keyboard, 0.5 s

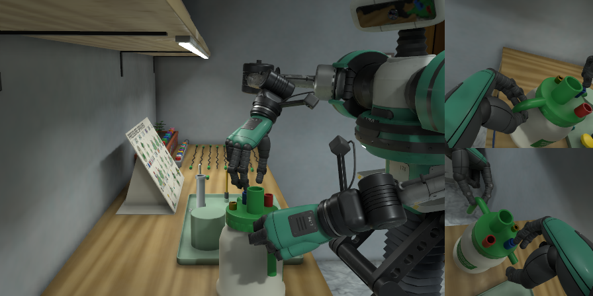R 63 239 826, 0 100 1, -68 1 -74, 40, tips 15 19 124, 24 74 125, 6 74 125, -10 41 66, -22 39 60. L 90 295 674, -15 59 79, 97 -7 24, 11, tips 14 -35 124, 23 -61 125, 7 -61 125, -11 -43 56, -22 -42 51. Base. Camera 474, 0 20 98, 100 -1 0

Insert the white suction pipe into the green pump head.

R> f3 s1 L> x11
